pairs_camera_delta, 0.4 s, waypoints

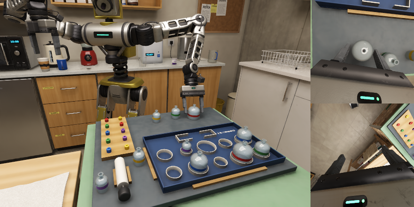R -459 -221 728, 0 92 38, 94 13 -31, 110. L 186 35 831, 5 99 -13, -99 4 -10, 70. Base. Camera 1207, 0 -92 -38

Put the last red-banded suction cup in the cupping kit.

R: position x=+0 y=+0 z=+0 | L: position x=+0 y=+0 z=+0 grip=-21 | base forward=+0 left=+0 turn_left=+0.0
